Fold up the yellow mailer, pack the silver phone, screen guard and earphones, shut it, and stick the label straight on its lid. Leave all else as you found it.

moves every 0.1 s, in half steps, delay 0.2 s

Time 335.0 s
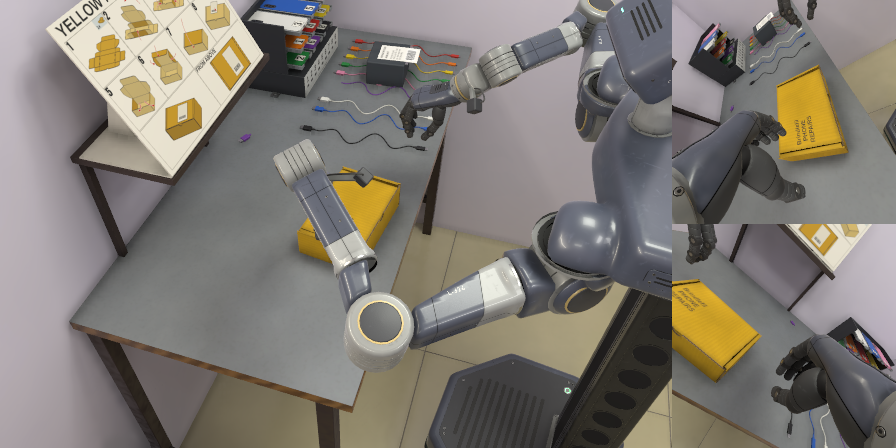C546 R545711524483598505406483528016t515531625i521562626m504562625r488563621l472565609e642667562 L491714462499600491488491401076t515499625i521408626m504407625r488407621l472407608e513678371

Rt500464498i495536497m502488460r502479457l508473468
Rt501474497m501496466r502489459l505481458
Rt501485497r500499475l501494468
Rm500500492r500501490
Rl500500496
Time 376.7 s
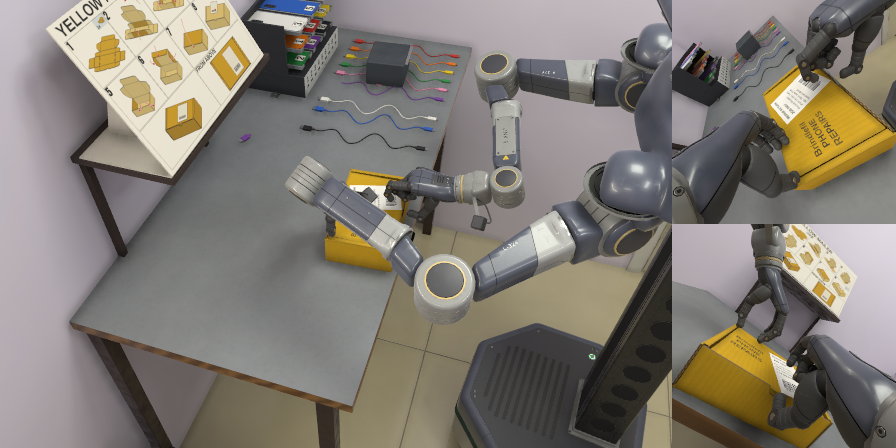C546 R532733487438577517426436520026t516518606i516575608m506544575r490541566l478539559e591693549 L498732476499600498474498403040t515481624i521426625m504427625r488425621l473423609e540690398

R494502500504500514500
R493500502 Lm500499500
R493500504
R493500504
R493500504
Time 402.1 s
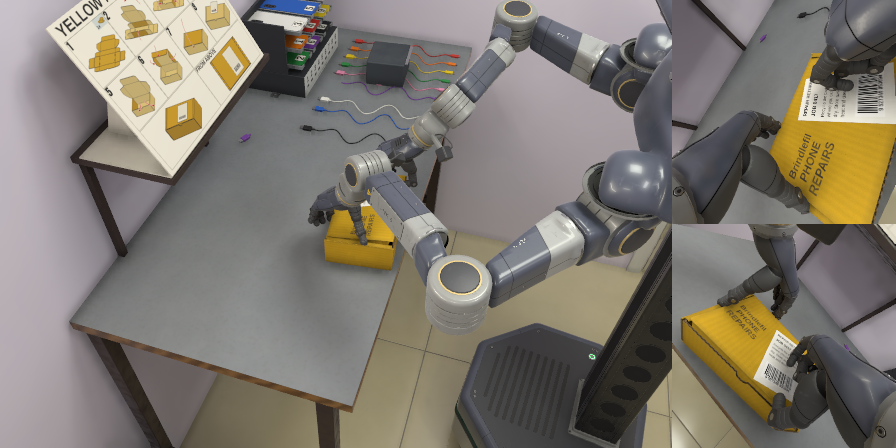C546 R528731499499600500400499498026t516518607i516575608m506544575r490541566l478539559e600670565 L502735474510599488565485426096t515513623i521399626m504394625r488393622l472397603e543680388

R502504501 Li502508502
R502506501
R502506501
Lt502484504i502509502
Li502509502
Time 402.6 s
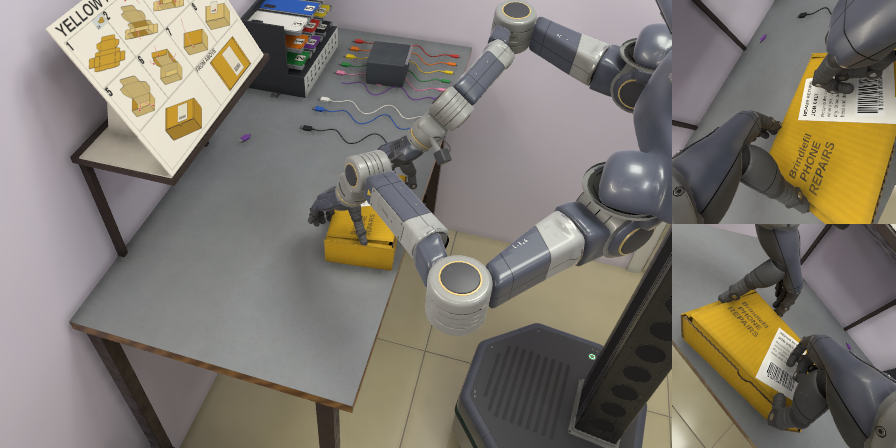C546 R528733499500600501400500498026t516518607i516575608m506544575r490541566l478539559e599671565 L502735474510599489566485426096t515513623i521398625m504394625r488393622l472397603e543680388

Lt502485504i502508502
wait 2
R500500500
R498502501
hold
R500502500
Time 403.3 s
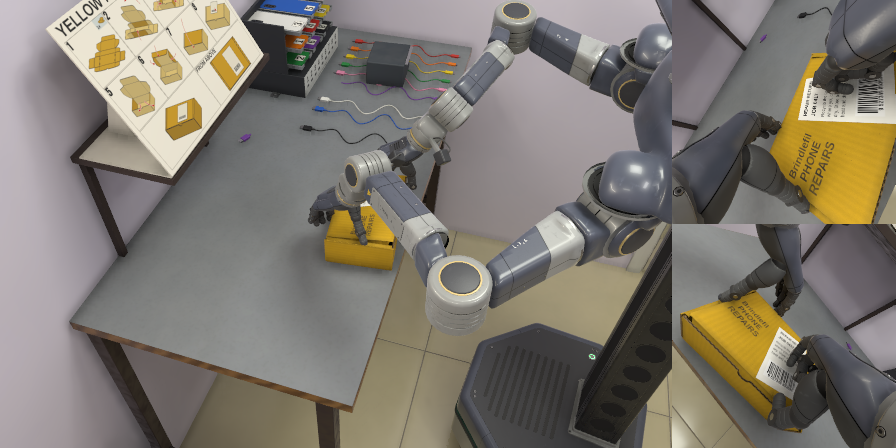C546 R528733499500600501400500498026t516518607i516575608m506544575r490541566l478539559e599671565 L502735474510599489566485426096t515513623i521399625m504394625r488393622l472397603e543680388

hold
R502502501 Li501507502
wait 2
Lt502486504
hold
Li501506501
R500502500499500498500t500501500
R498502499499500496500 Li502505501
R498502501500500494500
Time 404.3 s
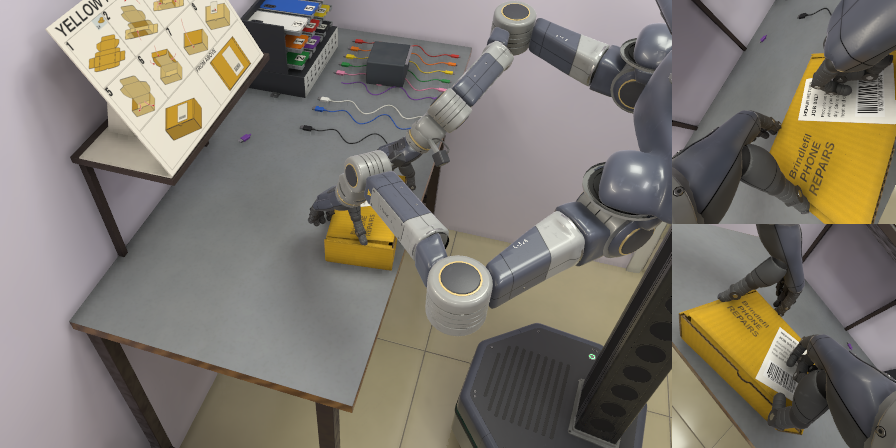C546 R528733499500600500400500498026t516518606i516575608m506544575r490541566l478539559e599671565 L502735474510599489565485426096t515513623i521399625m504394625r488393622l472397603e543680388

R498502501500500494500 Li502505501
R498502499500500494500 Lt502486503i502506501
Li502507502
R500502500501500498500t500499500i500501500 Lt502487503i502509503
Li501510503
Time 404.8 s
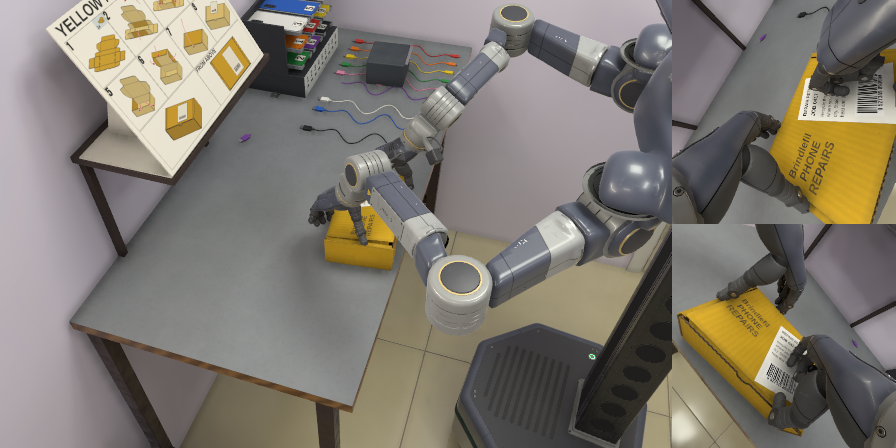C546 R527734499506600500400506498025t516519606i516574607m506544575r490541566l478539559e598672563 L502735474510599488565484426096t515513623i521399625m504394625r488393622l472397603e543680388

Ri500502500 Li502509502
hold
Ri499502501 Lt502486504
Ri499502501
Lt501485504
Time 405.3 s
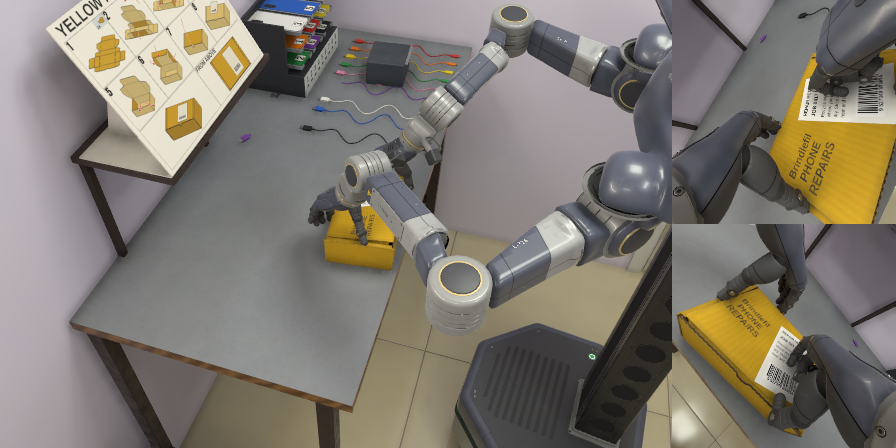C546 R527734499506600500400507498026t516518606i517575607m506544575r490541566l478539559e598672563 L502735474510599489565485426096t515513622i521399626m504394625r488393622l472397603e543680388

hold
Ri499502502
R500500500499500502500 Lt502485504
R500500500501500504500 Li501509502
R499500502501500504500 Lt502485504
Rt500501500
Lt502484504
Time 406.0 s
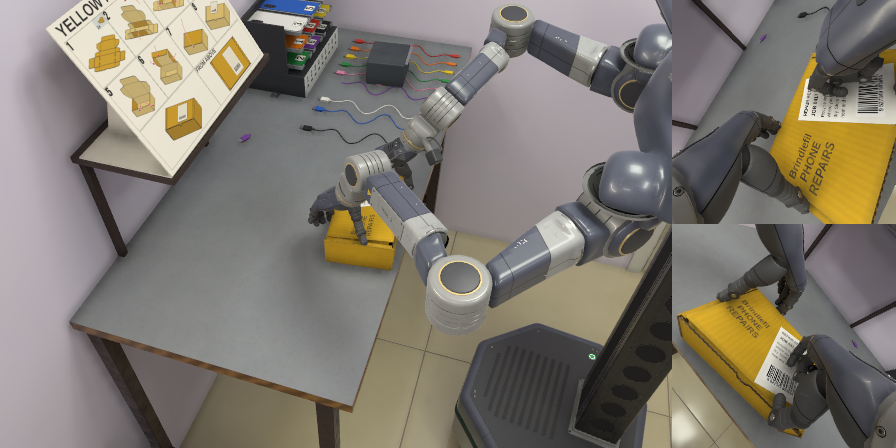C546 R527734499505600500400505498026t516518606i516575608m506544575r490541566l478539559e598672563 L502735474510599488566485426096t515513623i521399625m504394625r488393622l472397603e543680388

hold
Ri500501500
hold
hold
Li502509502
hold
R498500501i500499500
Rt500502500
Rt499502499
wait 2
R498500499499500504500t499503499
R498498499500500508500i500500499
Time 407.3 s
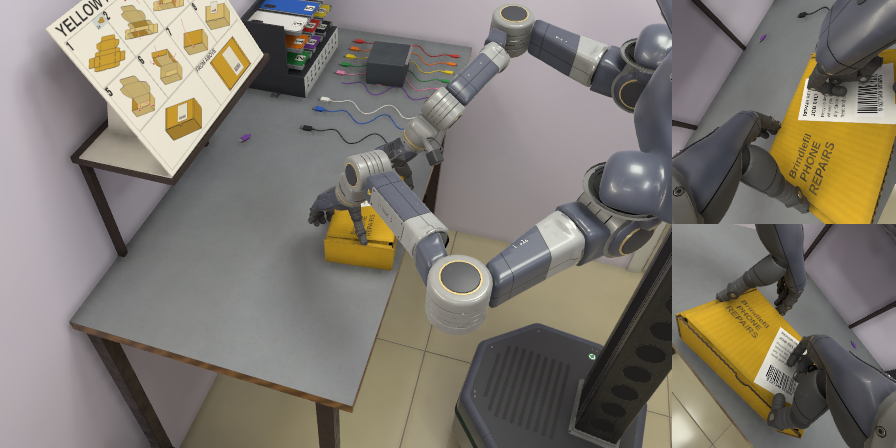C546 R527734499504600500400504498027t517518607i516575608m506544575r490541566l478539559e598672563 L502735474510599488565485426096t515513623i521399625m504394625r488393622l472397603e543680388

R499498502500500508500
R498498501500500508500
R498498501500500508500
R498498501500500508500e505496506 Li503510502
R498498501500500508500
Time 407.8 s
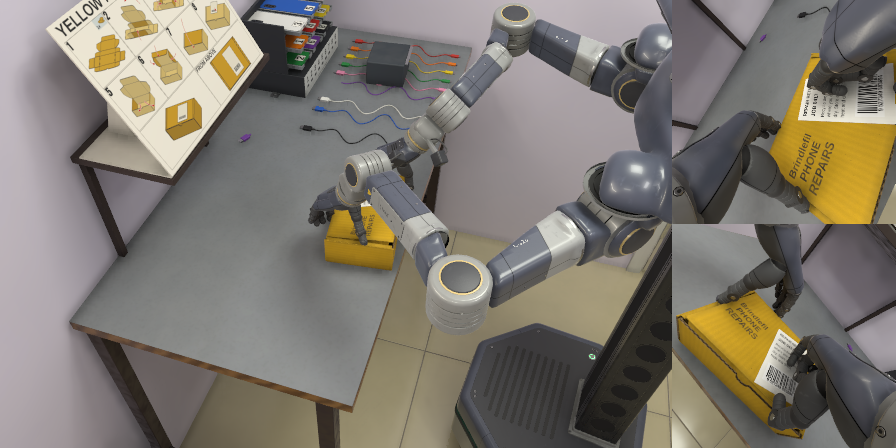C546 R527733499498600500400498498026t516518607i516575607m506544575r490541566l478539559e599672564 L502735474510599488566485426096t515512623i521399625m504394625r488393622l472397603e543680388

R498498501500500508500
R498498501500500506500
R502498499500500506500t500499500 Li501510502
R504496499500500506500 Lt502484504
R504496501500500506500
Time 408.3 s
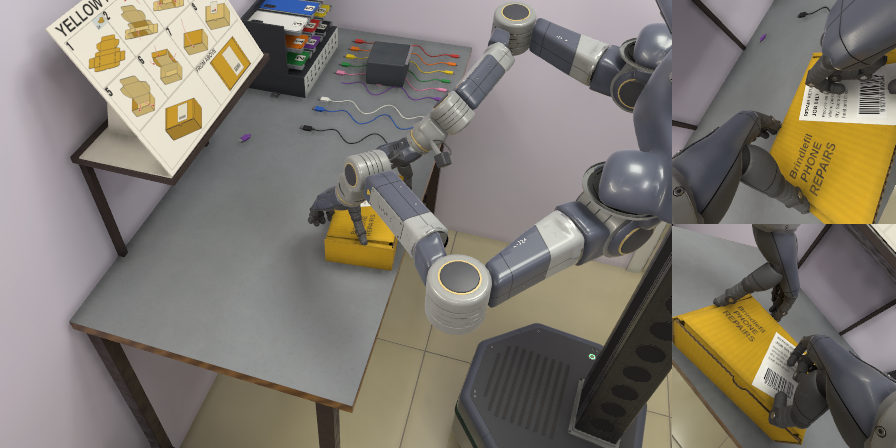C546 R526733499492600500400492498024t516520606i516575607m506544575r490541566l478539559e600672566 L502735474510599488565484426096t515513623i522400626m504394625r488393622l472397603e543680388

R502496501500500506500
R502498501498500506500 Li500510502
R502498501498500506500
R502498501500500506500
R502498499500500506500
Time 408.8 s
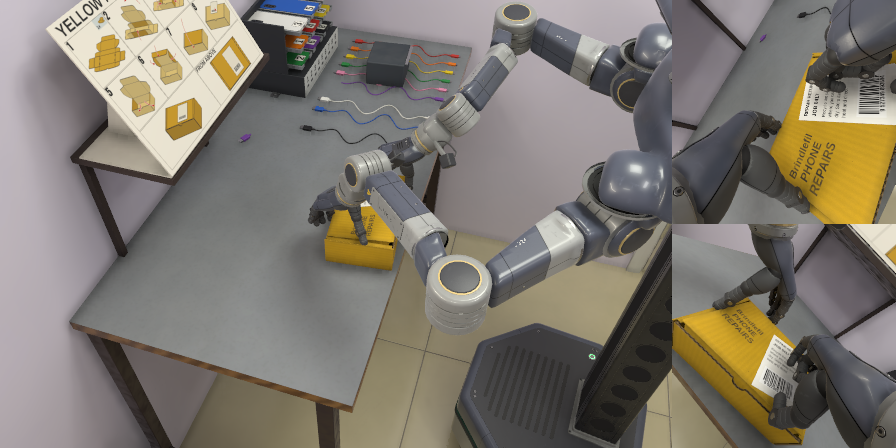C546 R526732499486599499401486498025t516519606i516575607m506544575r490541566l478539559e601673567 L502735475510599488565485426096t515513623i521400626m504394625r488393622l472397603e543680388

R502498499501500504500
R502498501501500504500
R502496501500500506500
hold
R502496501499500504500
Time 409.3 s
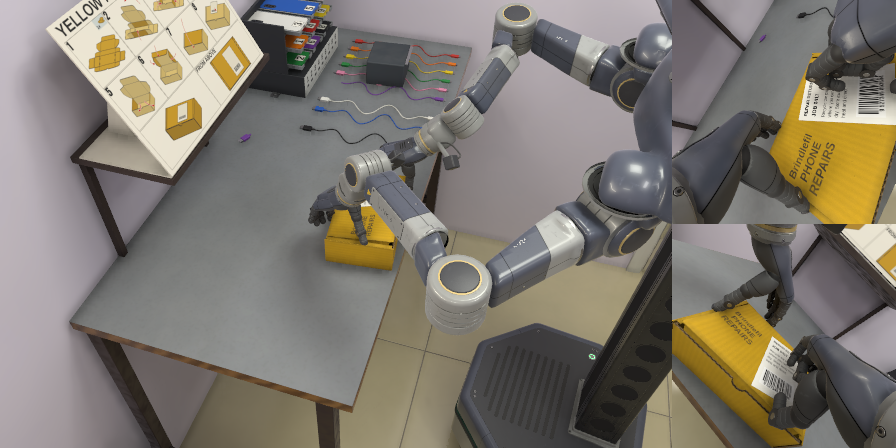C546 R526732499481598500402481498025t516519606i516575607m506544575r490541566l478539559e601674567 L502735475510599488565485426096t515513623i521400626m504394625r488393622l472397603e543680388

R502496501499500504500 Lt502483504
R502496501501500504500
R502498501501500504500
R502498501499500504500
R502498499499500504500 Lt503483504
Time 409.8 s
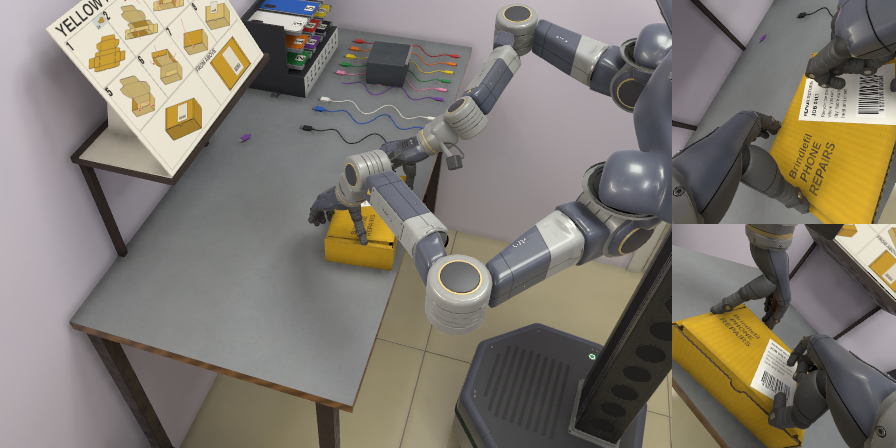C546 R526731499477597500403477498025t516519606i516575607m506544575r490541566l478539559e602674568 L502735475510599488565485426096t515513623i521400625m504394625r488393622l472397603e543680388

R504496499501500504500 Li500510502
hold
hold
R500500500
hold
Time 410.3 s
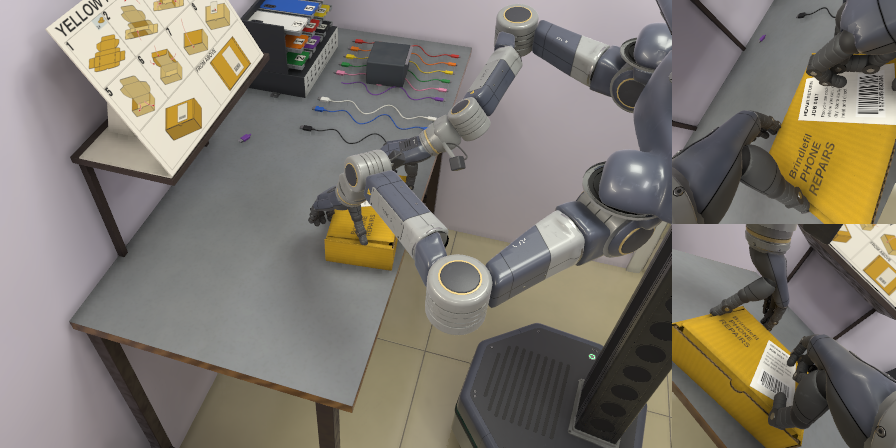C546 R526730499474597500403474498025t516519606i516575607m506544575r490541566l478539559e603675569 L502735475510599488565485426096t515513623i520400625m504394625r488393622l472397603e543680388

hold
Li501510502
R502490501500498500500e503490503
R502474501500494500500e507476506
R503470503501484498500e515470513
R504480507503470497500e524470519 Lt503483504
R506492508505460497500
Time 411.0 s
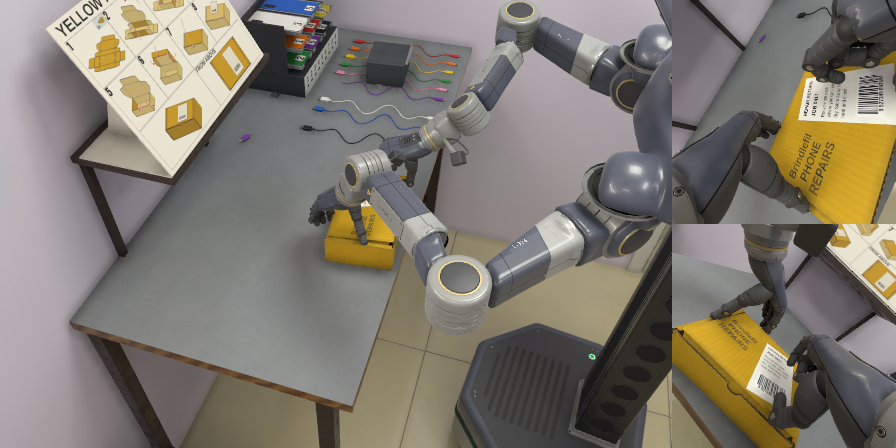C546 R526727499474597499404474494025t516519606i516575607m506544575r490541566l478539559e603673569 L502735475510599488565484426096t515513623i521400625m504394625r488393622l472397603e543680388

R505498510504452495500
R505502510504450495500 Lt503482504
R504500509505452497500 Li501510502
R504500507506454495500
R502498507504454495500
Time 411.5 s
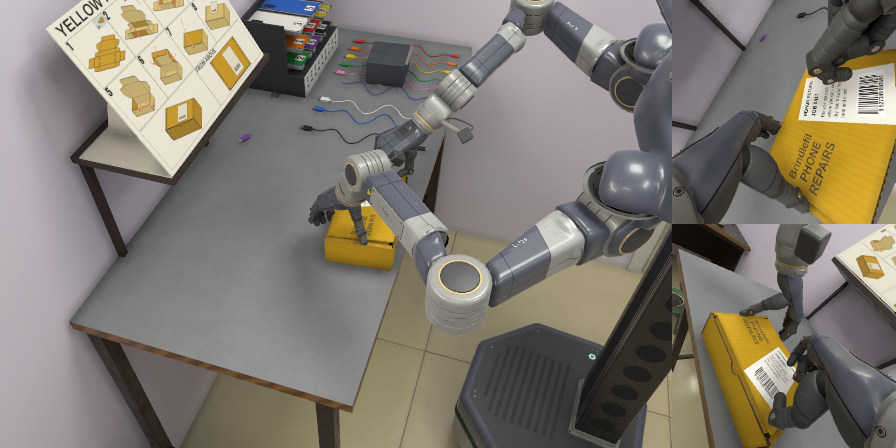C546 R527726502480598494413479455025t516519606i516575607m506544575r490541566l478539559e610665575 L502735475510599488565484426096t515513623i521400625m504394625r488393622l472397603e543680388

R505502506504452495500
R507502506506450495500
R507502506506448495500e481550486
R507502506506446495500e473534478
R505502506505446497500e469526472
